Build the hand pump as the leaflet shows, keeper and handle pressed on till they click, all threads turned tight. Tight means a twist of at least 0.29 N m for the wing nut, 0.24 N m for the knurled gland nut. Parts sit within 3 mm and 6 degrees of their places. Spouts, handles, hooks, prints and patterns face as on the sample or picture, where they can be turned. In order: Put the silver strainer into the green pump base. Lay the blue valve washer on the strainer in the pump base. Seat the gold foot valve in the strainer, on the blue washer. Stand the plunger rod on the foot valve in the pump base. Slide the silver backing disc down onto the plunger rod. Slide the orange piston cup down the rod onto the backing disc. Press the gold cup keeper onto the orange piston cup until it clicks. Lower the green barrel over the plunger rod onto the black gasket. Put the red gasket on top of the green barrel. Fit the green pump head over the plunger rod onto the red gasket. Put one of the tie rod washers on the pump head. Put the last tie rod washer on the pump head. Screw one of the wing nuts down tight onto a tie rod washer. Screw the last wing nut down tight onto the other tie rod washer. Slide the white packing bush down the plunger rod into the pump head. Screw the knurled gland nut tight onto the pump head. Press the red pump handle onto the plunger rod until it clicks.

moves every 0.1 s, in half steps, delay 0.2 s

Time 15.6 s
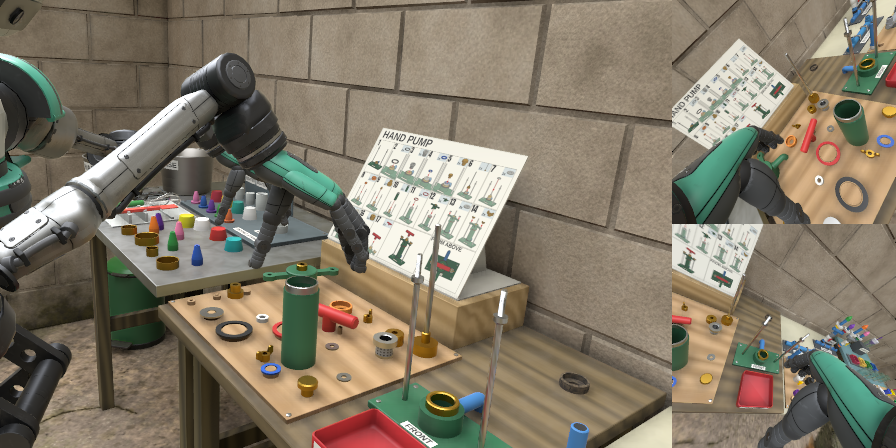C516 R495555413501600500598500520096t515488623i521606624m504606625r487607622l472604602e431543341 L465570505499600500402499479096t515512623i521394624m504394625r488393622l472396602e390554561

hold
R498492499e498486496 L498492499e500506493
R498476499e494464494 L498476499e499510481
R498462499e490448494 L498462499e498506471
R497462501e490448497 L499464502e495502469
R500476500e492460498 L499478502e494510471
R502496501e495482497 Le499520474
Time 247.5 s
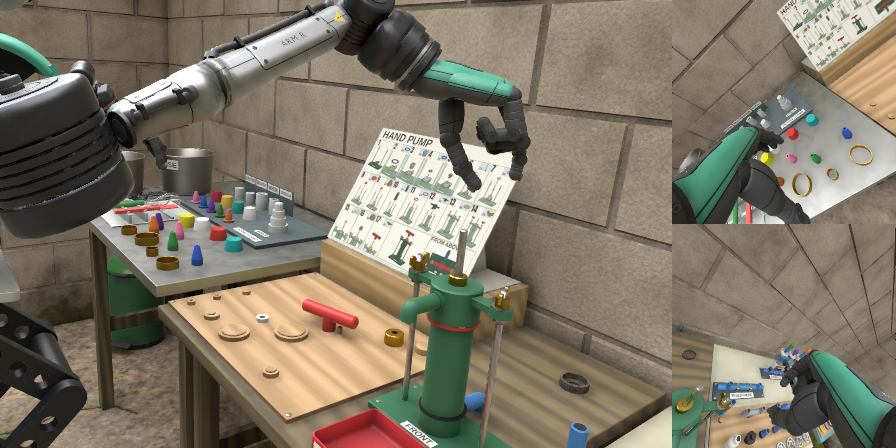C516 R545525405532594491595469506017t515524624i515570626m507544574r490540566l478539559e449517352 L390563575500600500419500441096t515512623i521394624m504394625r488393622l472396602e299558547

R500506500491464499500
R503512502489464498500
R506520506489464498500
R506522506491464499500
R507522504491464499500
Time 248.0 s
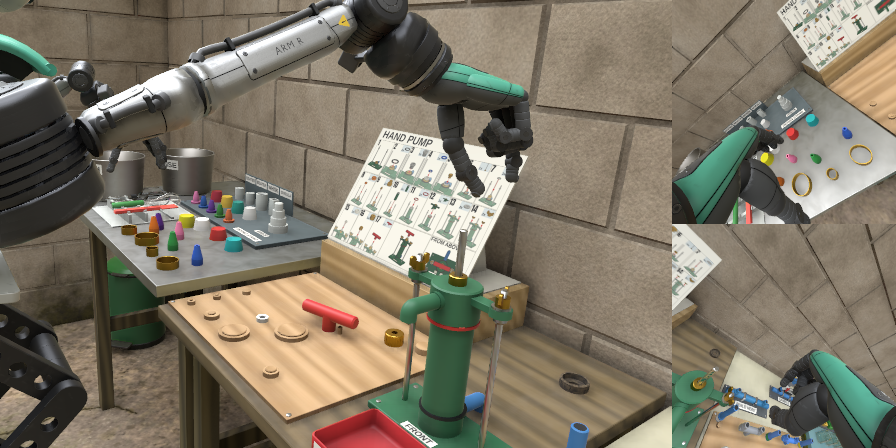C516 R545526405535593494586470541017t515524624i515570626m507544574r490540566l478539559e445518349 L390563575500600500419500441096t515512623i521394624m504394625r488393622l472396602e299558547

R507522504489462498500
R508524507489462498500
R508524507491464499500
R509524508491464499500
R509524508489462498500
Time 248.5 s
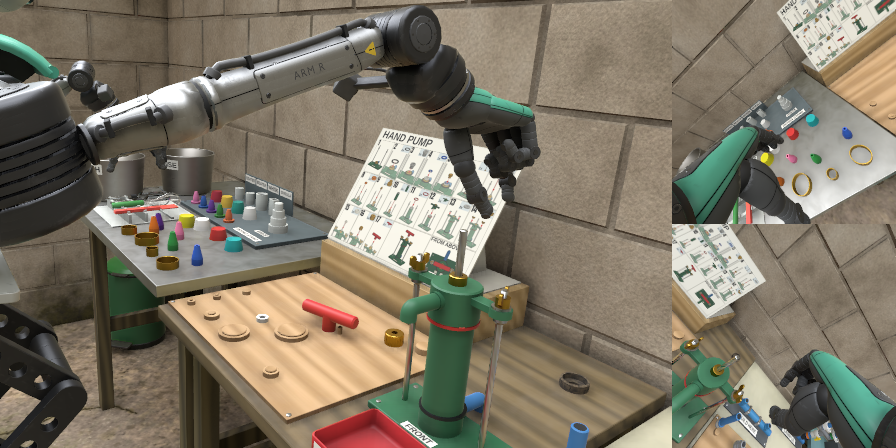C516 R547532407537593497566475571017t515524624i515570626m507544574r490540566l478539559e445518349 L390563575500600500419500441096t515512623i521394624m504394625r488393622l472396602e299558547

R508524507488462500500
R508524507488464500500
R509526508489464498500
R509528508491464499500
R509526508491462499500
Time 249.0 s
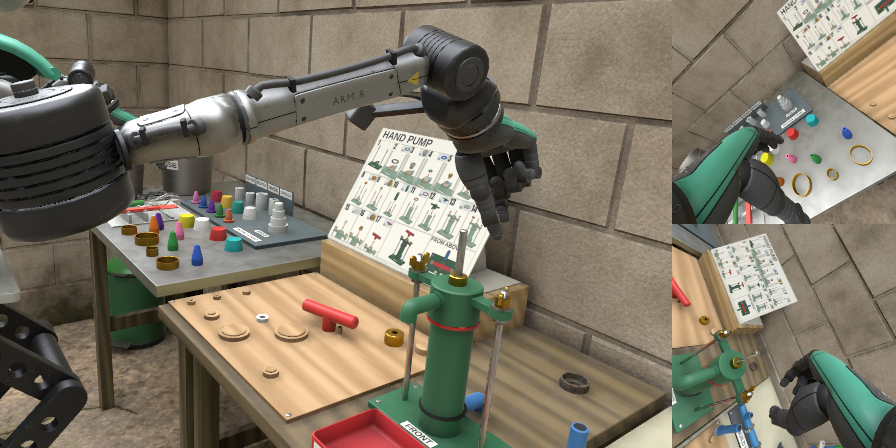C516 R549539409537593501538484591017t515524624i515570626m507544574r490540566l478539559e451518353 L390563575500600500419500441096t515512623i521394624m504394625r488393622l472396602e299558547

R509526508489462498500
R511530509489464498500
R511532509489464498500
R513534510489464498500e536498542
R513536510489464498500e536494546
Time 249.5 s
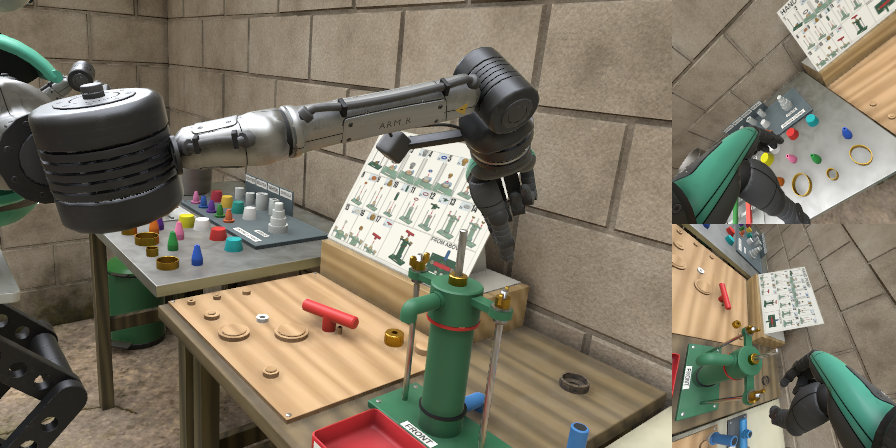C516 R552547412537593506504492600017t515524624i515570626m507544574r490540566l478539559e459518361 L390563575500600500419500441096t515512623i521394624m504394625r488393622l472396602e299558547

R511544509491466499500
R508552509491472499500
R506550506493482500500
R503536502497492501500
R500520500
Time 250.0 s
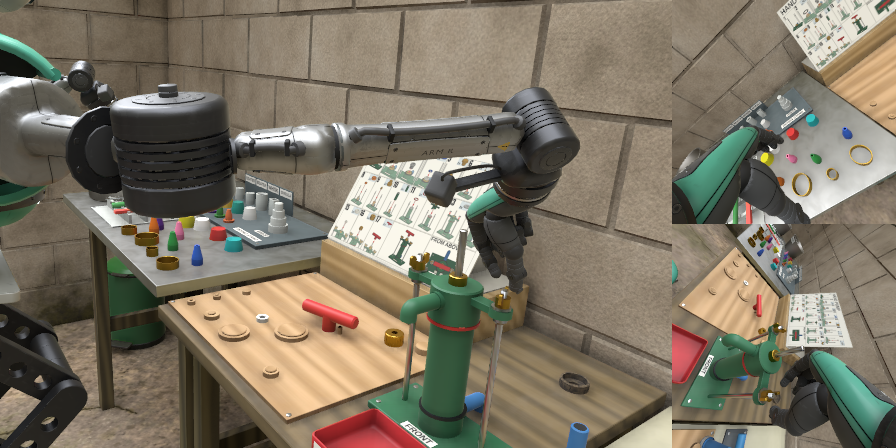C516 R555559414535593509472501596017t515524624i515570626m507544574r490540566l478539559e467519373 L390563575500600500419500441096t515512623i521394624m504394625r488393622l472396602e299558547

hold
hold
Rt500503500i500496500
Rt500505500i500494500
Rt500505500i500494500
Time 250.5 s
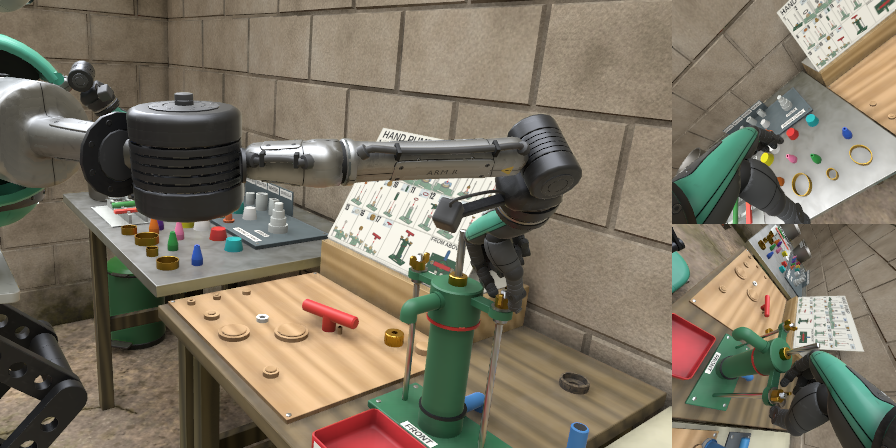C516 R555564415535593509469502595017t515524624i515570626m507544574r490540566l478539559e469520375 L390563575500600500419500441096t515512623i521394624m504394625r488393622l472396602e299558547

Rt500501500i500498500
Rt500506499i501492498m500500499r500500499
Rt500501500i500499500m500500501r500501500
Rt500504499i501494499m499500500
Rt500509498i501489497m500500497r500500497l501501498
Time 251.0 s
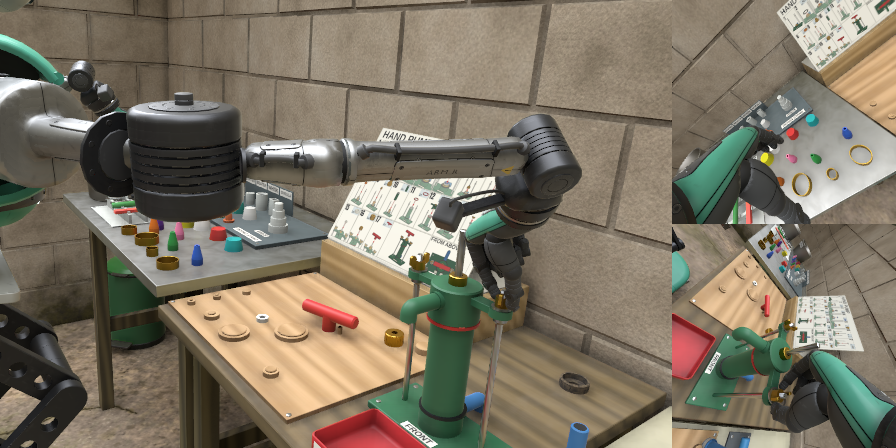C516 R555564415535593509469502595008t515530624i516563625m507544574r490540566l478539559e469520375 L390563575500600500419500441096t515512623i521394624m504394625r488393622l472396602e299558547

Rt500510497r500500497
Rt501506498i501493497m500500497r500500497l501501497
Rt501503499i501495498m500500497r500500497
Rt500502500i500497499m500500497l500500498
Rt500503499i500495499m500500497r500500497l500500498
R499498497t500507498i501492498m500500497l500500498
Rt500505498i501493498m500500497r500501497l500501498
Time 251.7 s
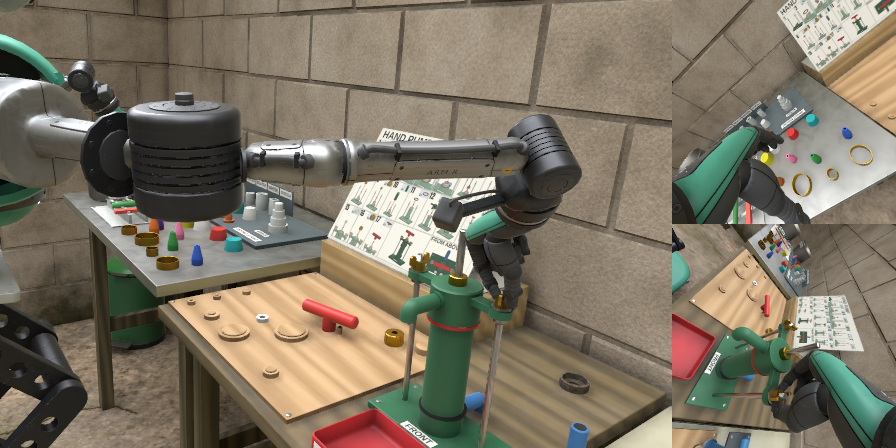C516 R555564415534593509469502595006t515531624i516561625m506544569r490541561l479540556e469520375 L390563575500600500419500441096t515512623i521394624m504394625r488393622l472396602e299558547

Rt500504499
Rt501503500i501495499r499501499
Rm500500501
Rr500500501
R501498498500508504500t500502500i500496499m500500502r500500502l500500501
R501498498496520514500t500501500m500500502l500499502
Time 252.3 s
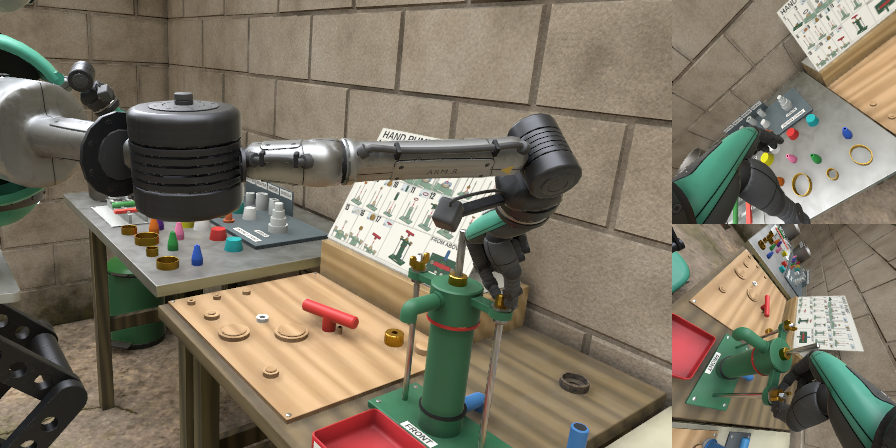C516 R555564415535593509469502595006t515531624i516562626m507544566r490541558l478541553e469520375 L390563575500600500419500441096t515512623i521394624m504394625r488393622l472396602e299558547

R502498501495528520500t500500499i500497499m500500503r500500502l501499502
R503498502497532521500t500499500m500500503r500500502l501499502
R504498500498532520500r500499503l501500502
R504498500499532518500m500500502l500500502
R503498499499532518500i500498500
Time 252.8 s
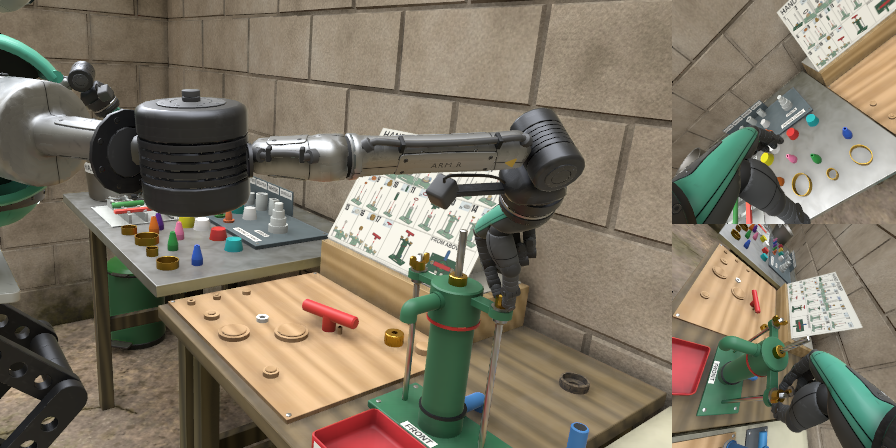C516 R555564415521598501490501600007t515531624i515562626m507544569r490541561l479540556e470520377 L390563575500600500419500441096t515512623i521394624m504394625r488393622l472396602e299558547

R503498499502532517500m500500502r500500501
R505498499501532514500l500500501
R504500498500532512500t502502499i500499499r500500501
R504500498502532508500t503502500
R504500498501534505500
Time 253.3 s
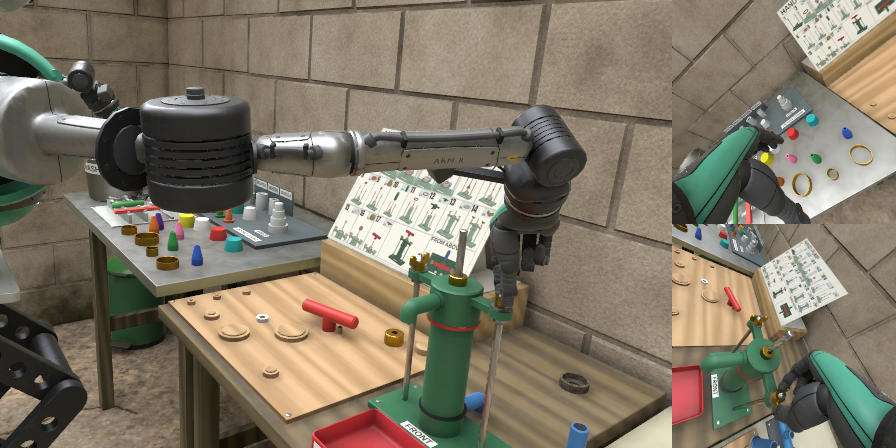C516 R555564415505600497520502598009t512529625i516562626m507544572r490540564l478540558e470519378 L390563575500600500419500441096t515512623i521394624m504394625r488393622l472396602e299558547

R504498498501534503500t505505499i499498499
R505498496500534500500t506508499i499495499m500500499r500500499l501500499
R505500496500530500500t507507499m500500497r500500497l501500498
R505500496500522500500t508509498i500493498
R505500496499516497500t509507499i500495498m500500497r500500497l500500498
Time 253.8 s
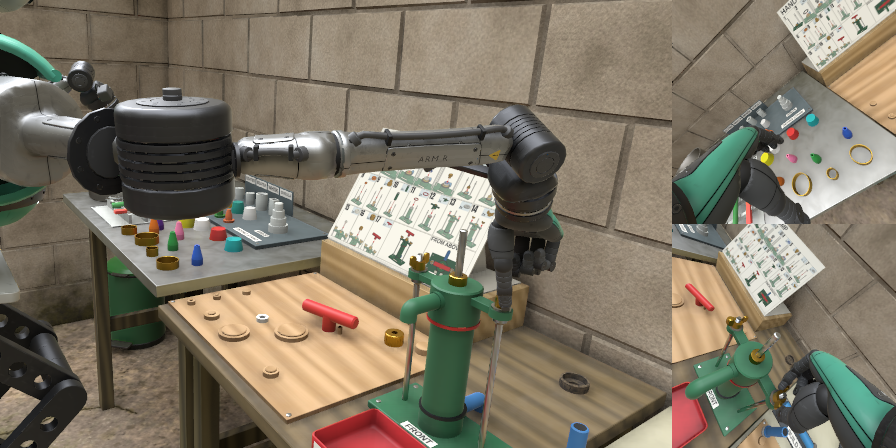C516 R555564415500600498547502588008t507530624i517562625m507544571r490540564l479540557e467519372 L389563575500600499419500441096t515512623i521394624m504394625r488393622l472396602e299558547

R505498496499512497500t510505500i499497499m500500497r500501498l500501498
R503498495498512499500t510504500i498498499m500500499
R503498495498514499500t510506500i499496499
R504498493498514499500t510505500i499497499
R504498493500514500500i498497499
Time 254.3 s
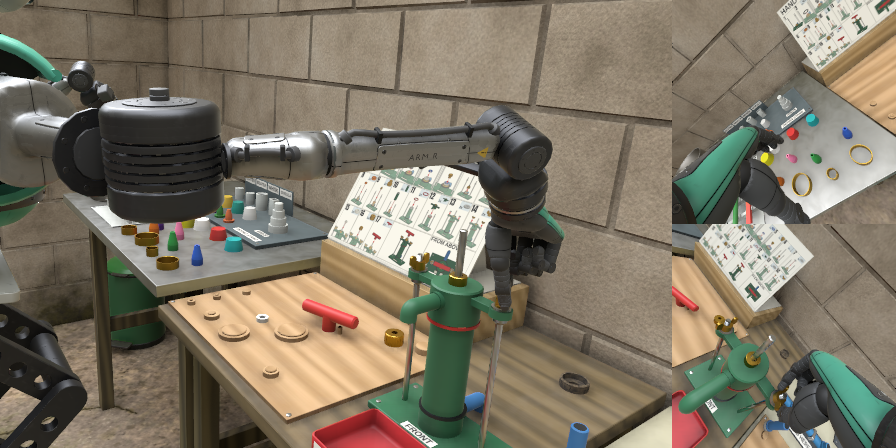C516 R555564415499600498557502582007t505530623i518561625m507544567r490541560l479541554e465519369 L390563575500600499419500441096t515512623i521394624m504394625r488393622l472396602e299558547

R504498493501514498500t510504500i498498499
R503498495499514497500t510503500m500500501r500500501l500499501
R504498493498514499500i498499500r500500502
R506498494498514499500m500500502l500499502
R504498493498514499500t511506500i498496499m500500501l501500501
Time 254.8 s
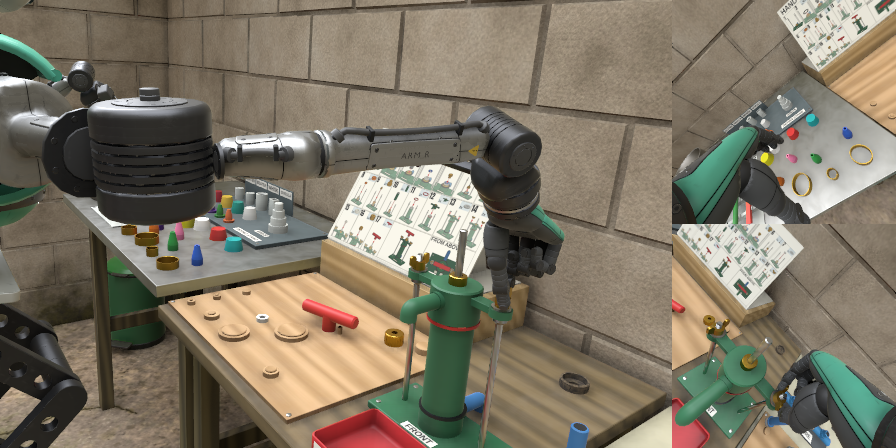C516 R555564415499600498565502576007t504530623i518561625m507544568r490541561l478540555e464519367 L390563575500600499419500441096t515512623i521394624m504394625r488393622l472396602e299558547

R504498493498514499500t511505500i498498499m500500499r500500499l501500500
R504498493498514499500t511504500m500500499
R504498493498514499500t512503501i498500500
R501500498500496500500m500500501r500500501
Rl500500501
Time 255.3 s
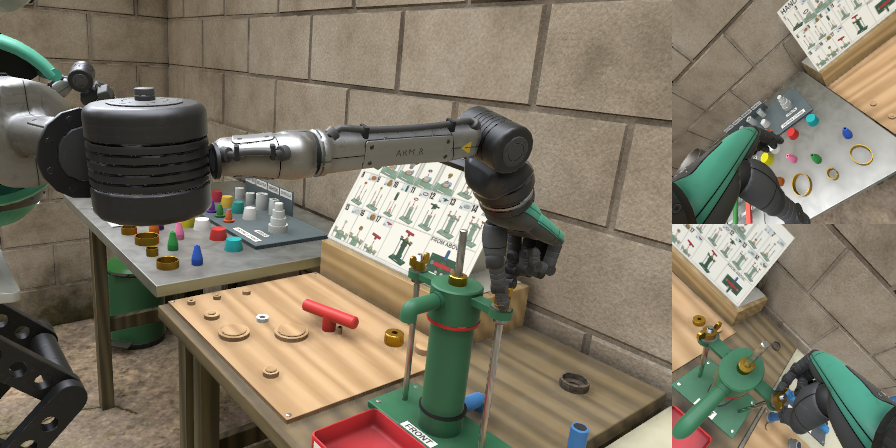C516 R555564416499600498572503569007t503530623i518560625m507544569r490541561l479540556e463519366 L390563575500600499419500441096t515512623i521394624m504394625r488393622l472396602e299558547

Rm500500502
hold
hold
R499500497500488500500i499500500r500500501
R499500497500472500500t512501501i499502500m499500501r500500502l500500501
R498500499499466497500t510498501i498505500m499500503l500500502
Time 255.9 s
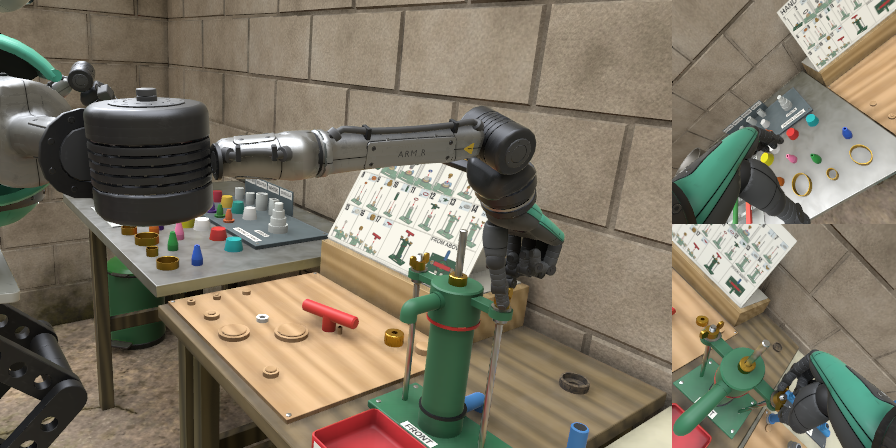C516 R555564416499600498569502573007t504530623i517561625m507544571r490541562l479540556e463519367 L390563575500600500419500441096t515512623i521394624m504394625r488393622l472396602e299558547

R498498499499468497500t509496501i498506500m500500503r499500502l500499502
R497484501500480500500t508496500i498506500m500500502l500500502
R499468502t509495500i498506500m500500501r500500502l500500501
R499462502t508497500r500499501
R499468502t507500500i499502500
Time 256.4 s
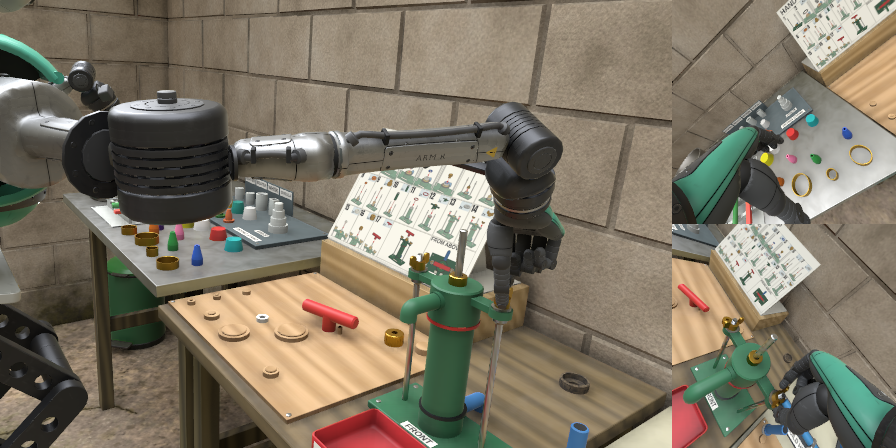C516 R555562415500600498548502588014t511526624i516567625m506544574r490541565l478539559e466520371 L390563575500600500419499441096t515512623i521394624m504394625r488393622l472396602e299558547

R498484499t500501500i500499500
R500494500t497502500
hold
hold
hold
